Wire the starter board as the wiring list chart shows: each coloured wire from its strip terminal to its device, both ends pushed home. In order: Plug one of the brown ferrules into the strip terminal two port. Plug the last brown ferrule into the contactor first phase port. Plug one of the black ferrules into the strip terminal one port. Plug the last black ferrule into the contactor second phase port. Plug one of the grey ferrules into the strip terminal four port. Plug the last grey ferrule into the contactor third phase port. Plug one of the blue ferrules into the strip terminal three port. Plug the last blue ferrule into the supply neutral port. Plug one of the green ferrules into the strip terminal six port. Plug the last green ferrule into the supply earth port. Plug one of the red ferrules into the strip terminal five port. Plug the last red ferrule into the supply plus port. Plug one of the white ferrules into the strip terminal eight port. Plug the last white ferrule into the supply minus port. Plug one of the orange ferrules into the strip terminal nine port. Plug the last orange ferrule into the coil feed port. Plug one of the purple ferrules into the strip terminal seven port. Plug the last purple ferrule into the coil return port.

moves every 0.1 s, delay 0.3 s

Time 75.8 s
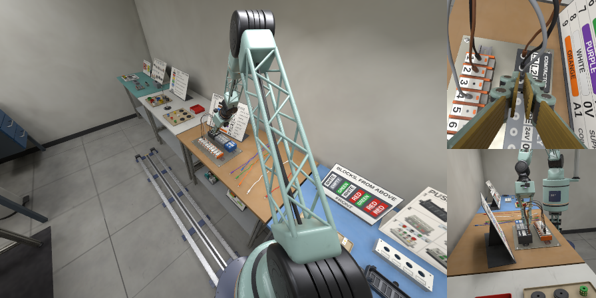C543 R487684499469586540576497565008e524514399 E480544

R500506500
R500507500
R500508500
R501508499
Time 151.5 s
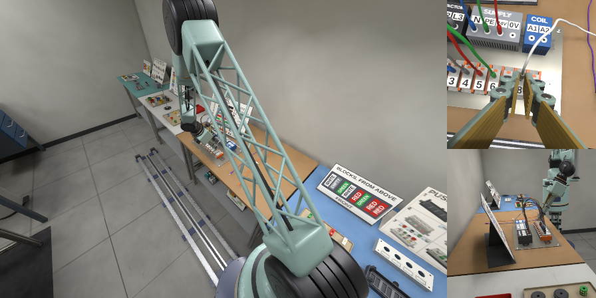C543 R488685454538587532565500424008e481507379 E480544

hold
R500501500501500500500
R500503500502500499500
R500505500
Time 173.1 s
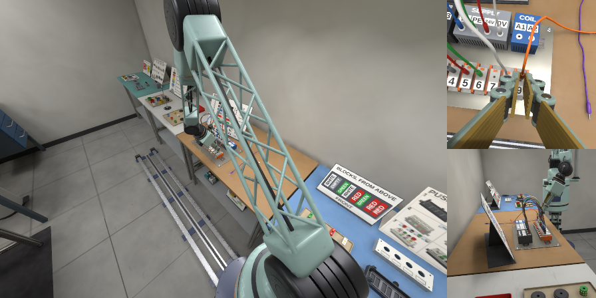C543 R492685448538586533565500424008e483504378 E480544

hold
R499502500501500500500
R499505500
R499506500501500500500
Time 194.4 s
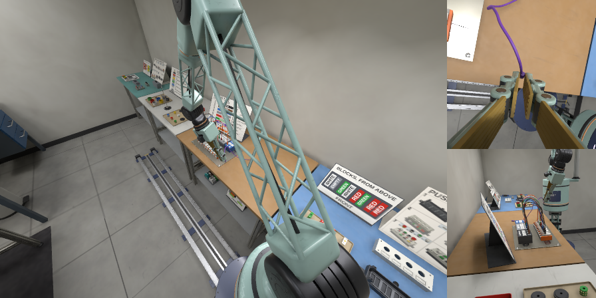C543 R499668416544590491564462433008e489491370 E480544

R469514557519499507500
R476516551515499507500
R486519544512499506500
R497521535
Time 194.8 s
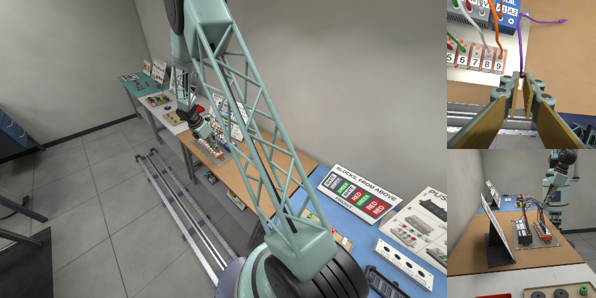C543 R487673441539591514564484425008e484498373 E480544

R503522524505499503500
R504518513
R503512505
hold
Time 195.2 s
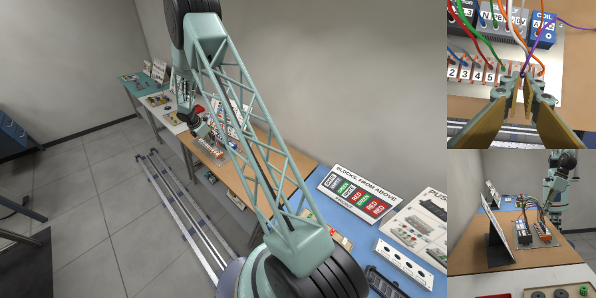C543 R482682458534591525565497424008e484506380 E480544

R501502500
hold
hold
hold
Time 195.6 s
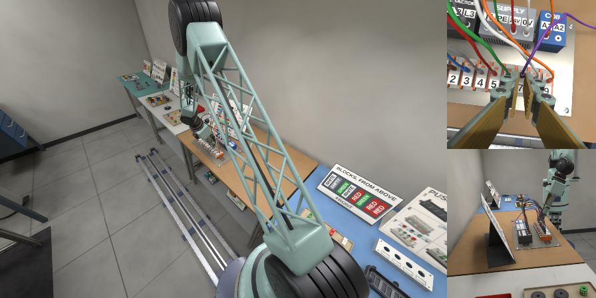C543 R483685459532591527565499424008e484508382 E480544

hold
hold
hold
hold
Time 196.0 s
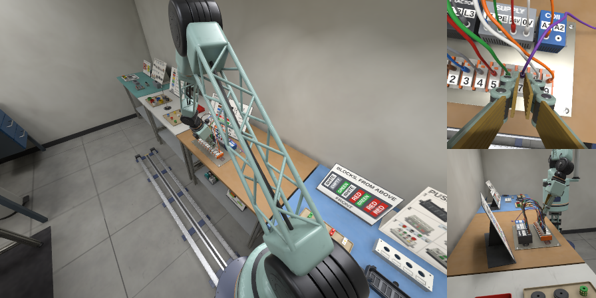C543 R483685459532591527565499424008e484508382 E480544

hold
R500502500
R500504499501500499500
R500505499502500499500
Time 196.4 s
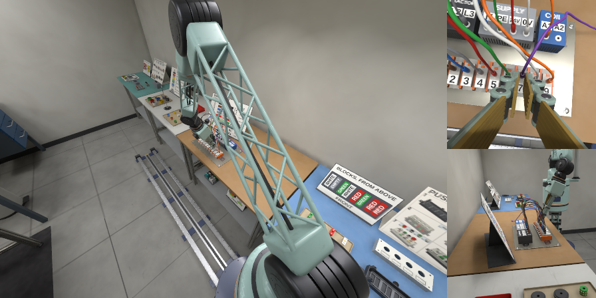C543 R483685459532591527565499424008e484508382 E480544

R500506499
R500506500
R500506501
R500505500
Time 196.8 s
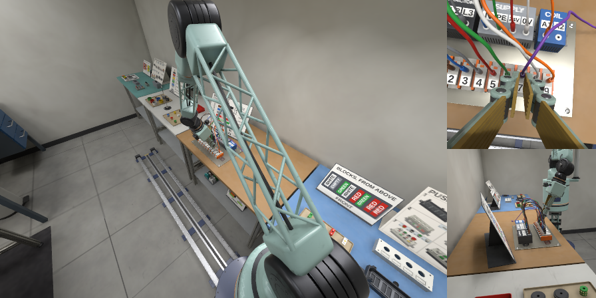C543 R483687459533590528565500424008e483509382 E480544

R500507500
R500508500
R500508500
R500509500
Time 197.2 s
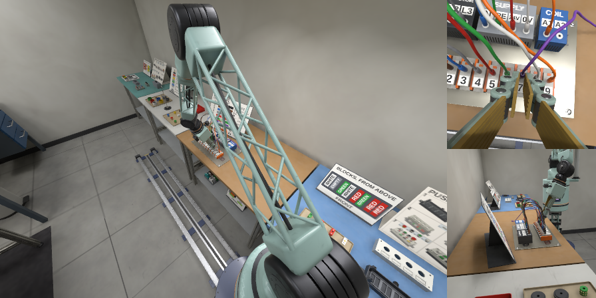C543 R483689459534590529565500424008e482511383 E480544

R500511500
R501512500
R501511500
R501511499
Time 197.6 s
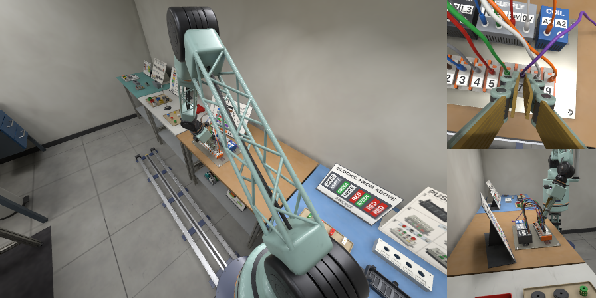C543 R483690459534589529565500424008e481512384 E480544

hold
hold
hold
hold
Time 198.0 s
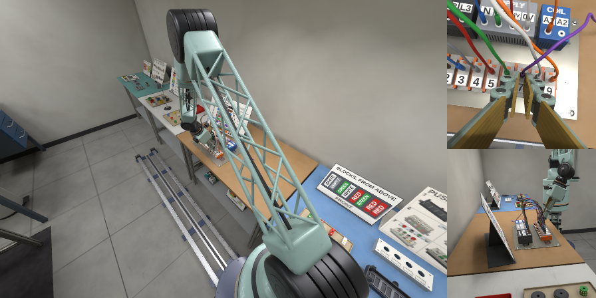C543 R483691459534589530565500424008e481513384 E480544

hold
hold
hold
hold
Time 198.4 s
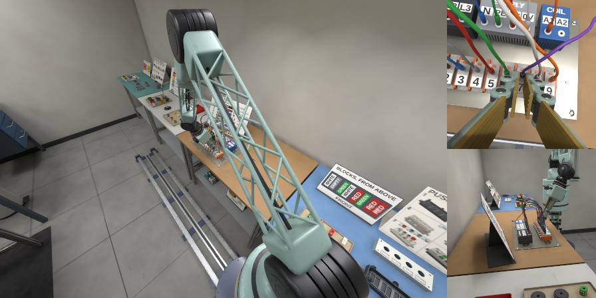C543 R483691459534589530565500424008e481513384 E480544

hold
hold
hold
hold
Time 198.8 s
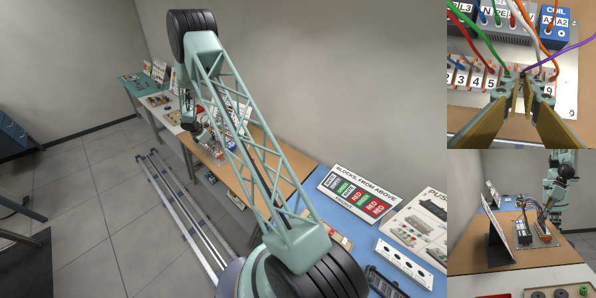C543 R483691459534589530565500424008e481513384 E480544

hold
hold
hold
hold
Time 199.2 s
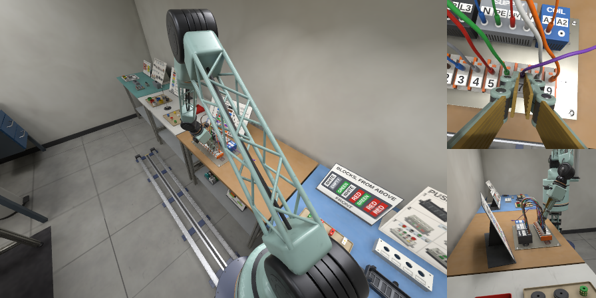C543 R483691459534589530565500424008e481513384 E480544

hold
hold
hold
hold
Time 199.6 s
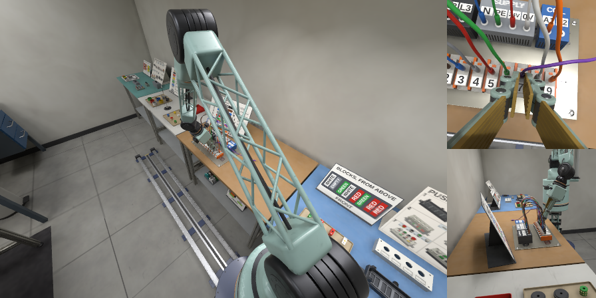C543 R483691459534589530565500424008e481513384 E480544

hold
hold
hold
hold
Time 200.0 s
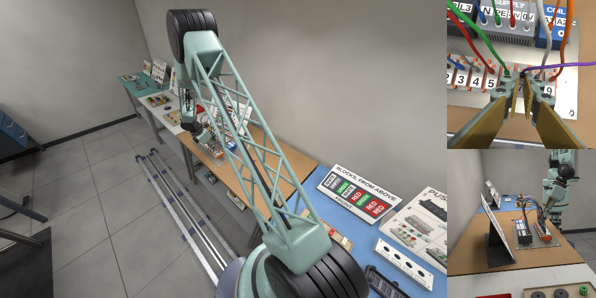C543 R483691459534589530565500424008e481513384 E480544

hold
hold
hold
hold
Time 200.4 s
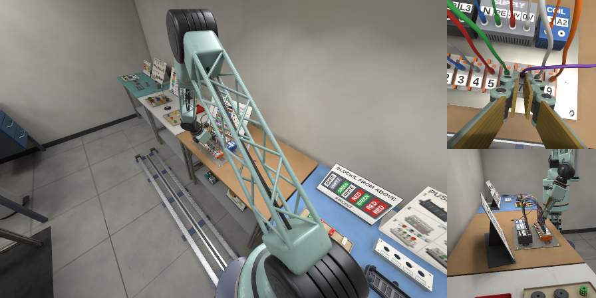C543 R483691459534589530565500424008e481513384 E480544

hold
hold
hold
hold
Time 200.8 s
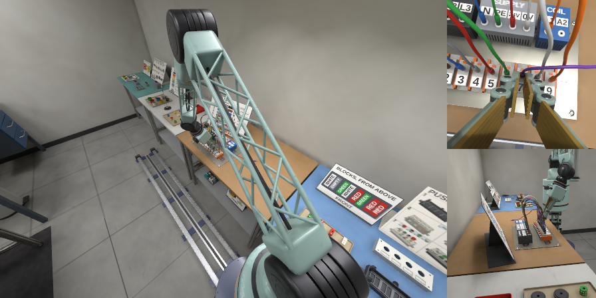C543 R483691459534589530565500424008e481513384 E480544

hold
hold
hold
hold
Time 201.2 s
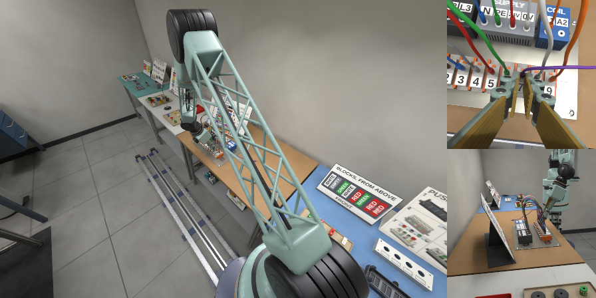C543 R483691459534589530565500424008e481513384 E480544

hold
hold
R500505500
R500502500498500502510
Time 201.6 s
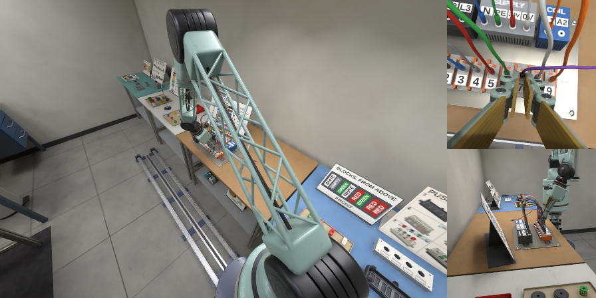C543 R483691459534589530565500424008e481513384 E480544

R500501500
hold
hold
R499498500
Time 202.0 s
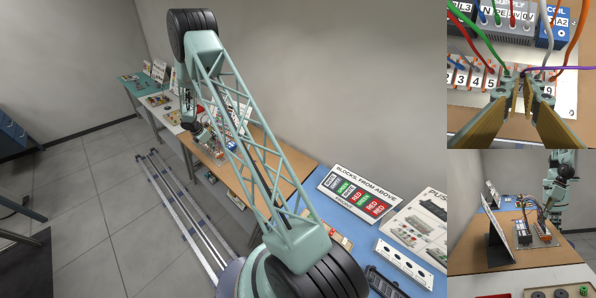C543 R483691459534590529565500424013e482513384 E480544

R497493499
R495485496
R491473492
R487463488500499499500
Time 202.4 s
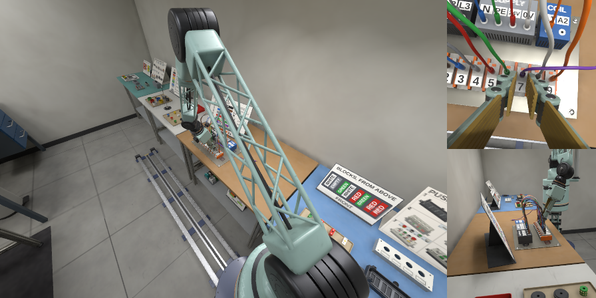C543 R483691459533590528565500424018e482512383 E480544

R487458485498497498500
R492460482496494496500
R502467477493487493500
R509474471490479489500
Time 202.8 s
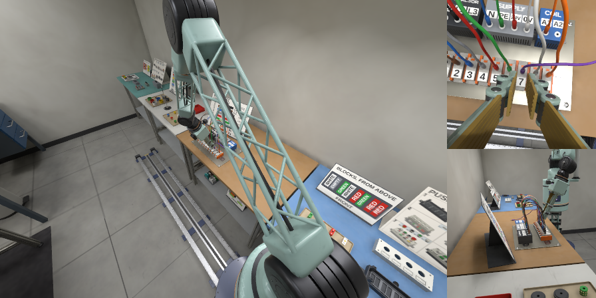C543 R478676454533590529567500426018e482501375 E480544

R517480467486472485500
R522484466484469483500
R526488468482468482500
R529492472481468482500
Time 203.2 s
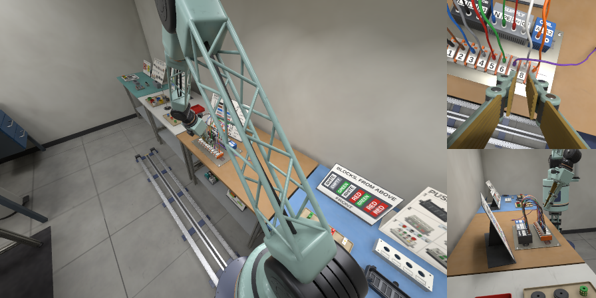C543 R479665445536589529581485444018e483490365 E480544

R535499483480469482500
R541507493479470481500
R547514502477471481500
R549517506476472482500
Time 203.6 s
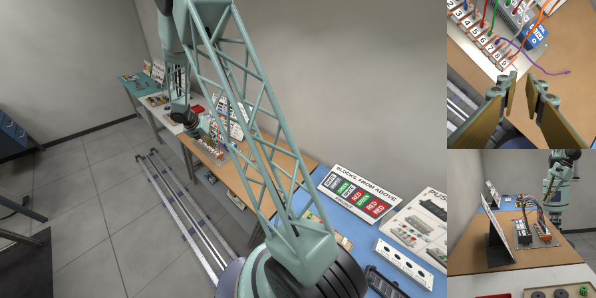C543 R490660432543586527590457493018e485485361 E480544

R550517507476472483500
R550518507475472484500
R550517507475473484500
R551518508474473485500
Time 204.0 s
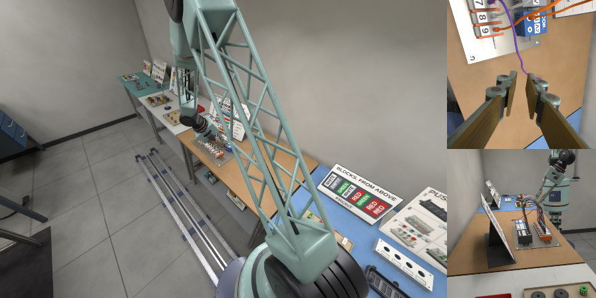C543 R510666433554582520568444546018e490492371 E480544

R550518507474473486500
R549517507474474487500
R548519507474476488500
R544522507476478489500
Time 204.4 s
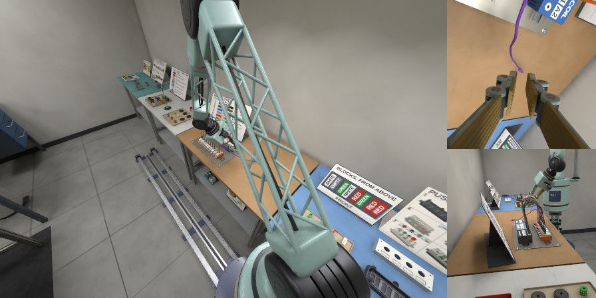C543 R531673436563577513531460586018e497501382 E480544

R535528504482484492500
R523532503489489495500
R513528502
R506521501499498498500
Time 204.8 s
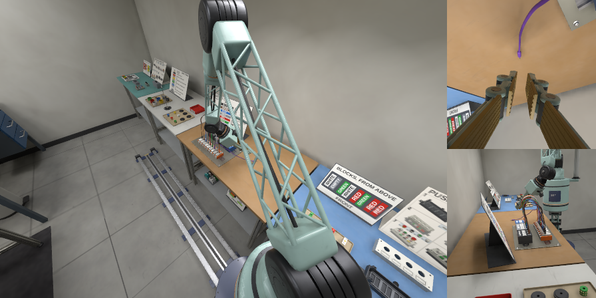C543 R550681438570571508495493600018e504513393 E480544

R502511500
hold
hold
hold
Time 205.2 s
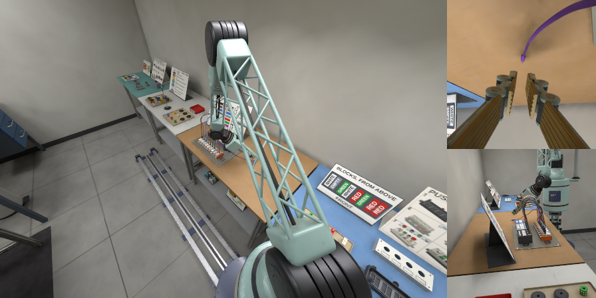C543 R555692439572569507489501599018e504521399 E480544

R502510500
R505518499501499500500
R507525500501499499500
R507524499
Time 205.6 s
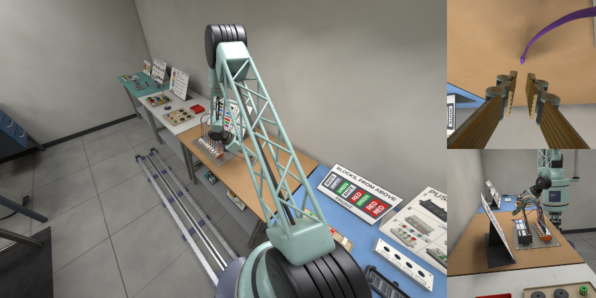C543 R555693439572569508489501599018e504522399 E480544

R505519500500499499500
R503511500
hold
R500501500
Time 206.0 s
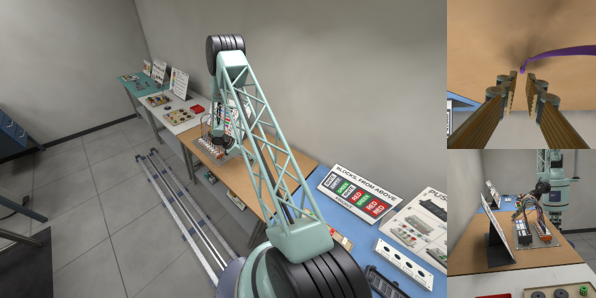C543 R558702438573568508488500599018e504531403 E480544

hold
R500500500500500500481
hold
hold
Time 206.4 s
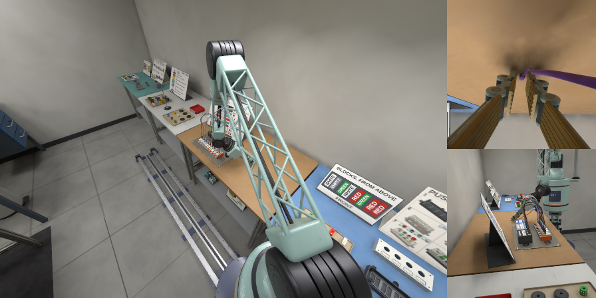C543 R558704438573567509488500599018e504532404 E480544

hold
hold
hold
hold
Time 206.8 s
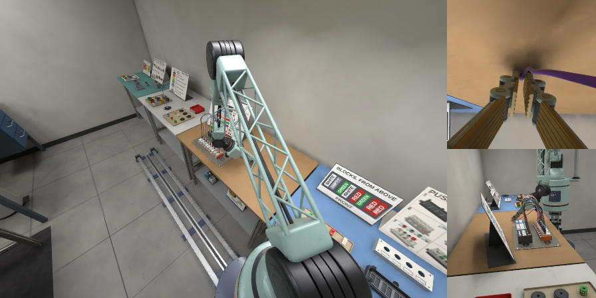C543 R558704438573567509488500599009e504532404 E480544

hold
R501494500
R502486501500501501500
R501476502499504504500
R499470503498509508500
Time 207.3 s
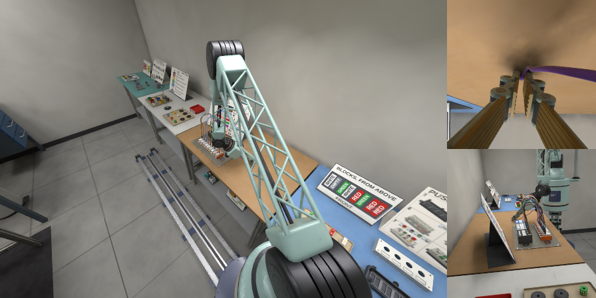C543 R558703438573567509487500599008e504532404 E480544

R494471503497515514500
R489476505497519519500
R486481506497519522500
R485483506498518524500
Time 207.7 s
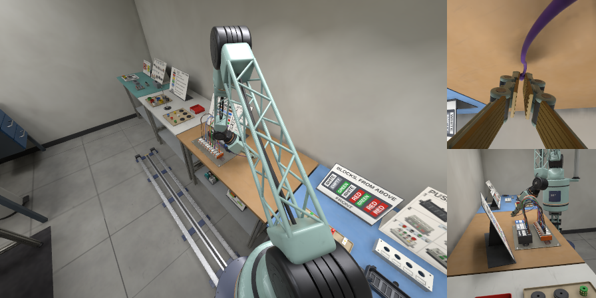C543 R557691440564577498502501600008e511518399 E480544

R485484506499517525500
R485484507501516526500
R485484507502515526500
R486483507504514526500
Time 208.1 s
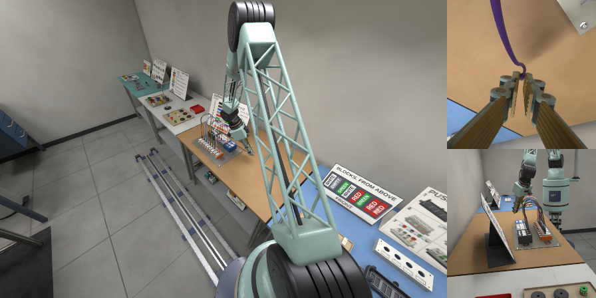C543 R551685442540590485523506597008e527506395 E480544

R486483507505514526500
R486483506506513524500
R486484507507513522500
R486484507508512520500
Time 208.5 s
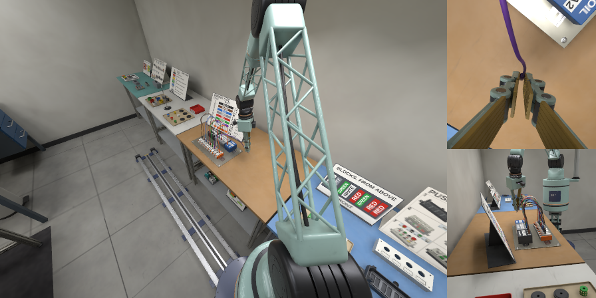C543 R545678444506599486539511591008e543497389 E480544

R486483507508512519500
R487483507509512516500
R487484507509511513500
R487484506509510511500
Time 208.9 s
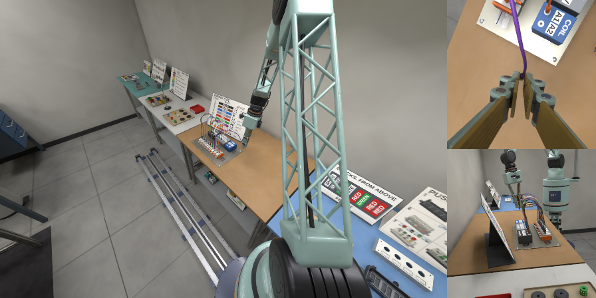C543 R538670447476597500553513584008e554490383 E480544

R487484506509510509500
R487484506510510507500
R487485507510510505500
R487485507509509503500
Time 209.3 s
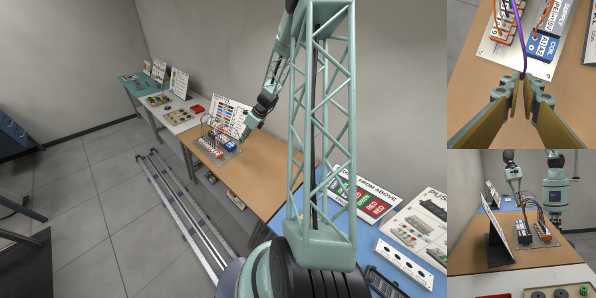C543 R534664450466593515562511578008e557484378 E480544

R486491508508508502500
R484500510507507501500
R483513514505506500500
R483530516503504499500
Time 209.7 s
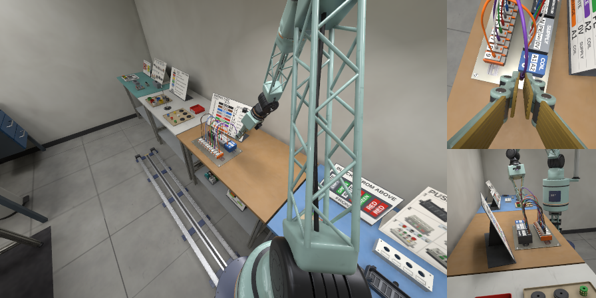C543 R528659453465588531572504570008e554479373 E480544

R483544518
R486547516502501500500
R491538511
R496523506
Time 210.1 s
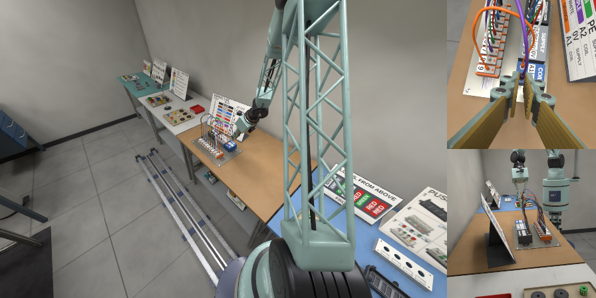C543 R521670459467587536576501566008e548488381 E480544

R499512502
R500504500
hold
hold
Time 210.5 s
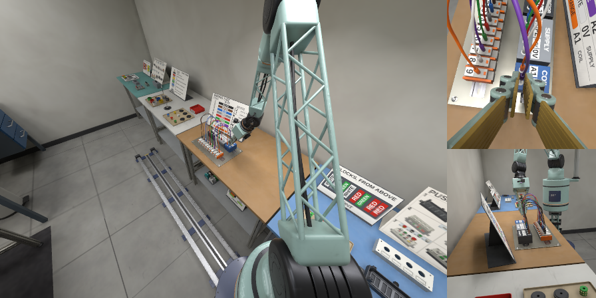C543 R519681462467587538576500565008e547497390 E480544

hold
R500502499501500499500
R500504498
R500506498502500498500
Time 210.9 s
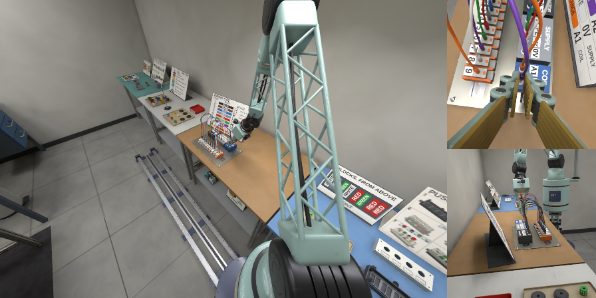C543 R519682462467587538576500565008e546498390 E480544

R500506500
R500505500
R500505500
R500506500
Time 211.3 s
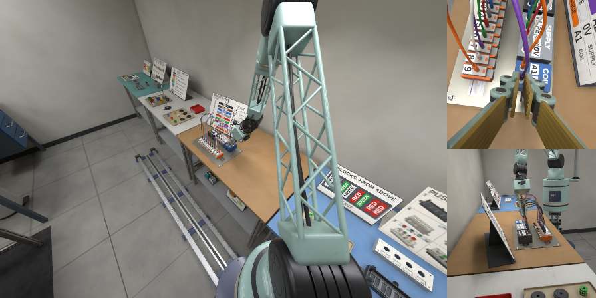C543 R519684461469586540576497565008e545499391 E480544

R500507500
R500508500499500500500
R500508499
R500509499
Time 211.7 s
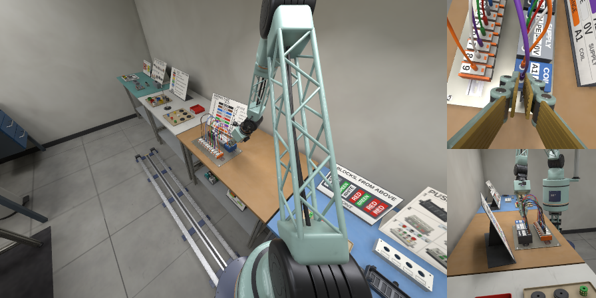C543 R519686462469586540576497565008e545500392 E480544

R500511499
R500513499
R500513500
R500510499
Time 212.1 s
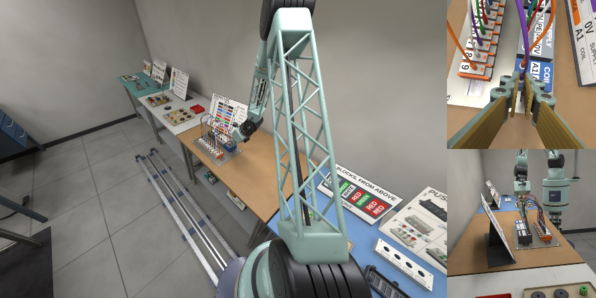C543 R519687462468586540576497565008e546502393 E480544

hold
hold
hold
R500505500
R500501500498500499510
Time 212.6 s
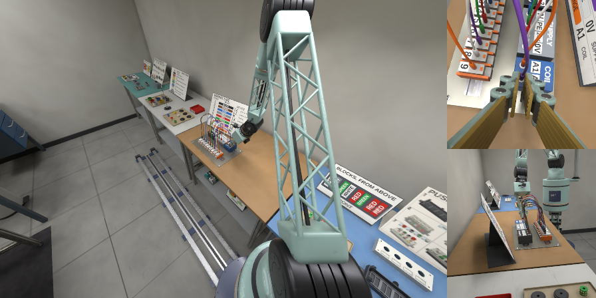C543 R519688462468586541576497565008e546503394 E480544

R500500501
hold
hold
R500499499
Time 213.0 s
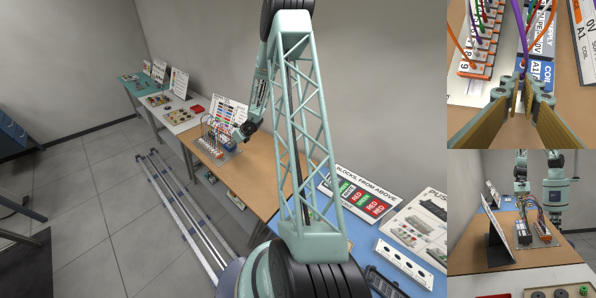C543 R519688462468586539576498565013e546502393 E480544

R502494497
R504487494500500500527
R511476488499500500500
R517469480498501499540
